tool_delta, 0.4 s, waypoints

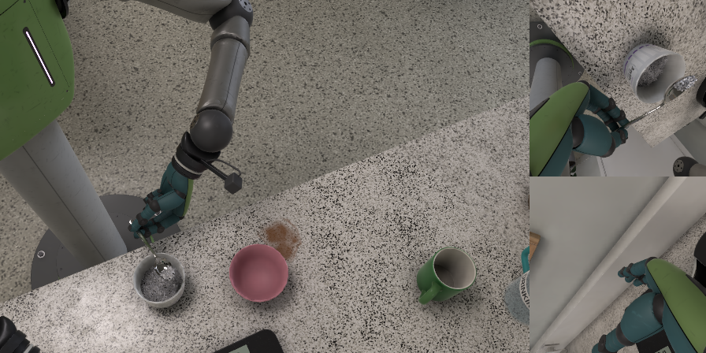R -107 651 12, 99 15 5, -2 42 -91, 96, tips 15 -12 123, 21 106 124, 4 106 125, -13 107 122, -28 104 102. L -176 868 329, -80 8 -60, -16 -98 8, 0, tips 14 -39 123, 23 -51 125, 5 -51 125, -10 -43 56, -22 -42 51. Camera 954, 5 89 45, 100 -6 0

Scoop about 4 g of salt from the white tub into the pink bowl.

R500500500 L522500469501508497500t499488495i498507497m500506497r500500500l500500500
